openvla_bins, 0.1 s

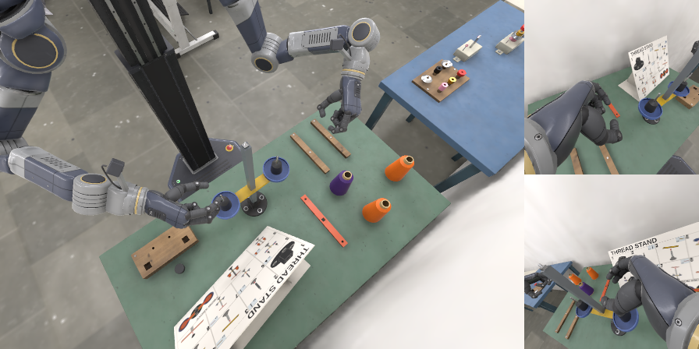R -123 47 603, 72 -32 62, 60 73 -32, 36, tips 15 21 124, 24 72 125, 6 72 125, -10 40 66, -21 39 60. L 176 -143 729, -55 54 64, -38 -84 38, 20, tips 17 -23 106, 17 -71 108, 6 -44 75, -10 -41 66, -22 -39 60. Base. Camera 900, -1 -40 -92

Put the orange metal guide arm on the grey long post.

129 129 128 128 128 128 94 128 128 128 128 128 128 128 128 128 128 128 128 128 128 128 129 129 128 128 128 128 52 128 128 128 128 128 128 128 128 128 128 128 128 128 128 128 144 134 128
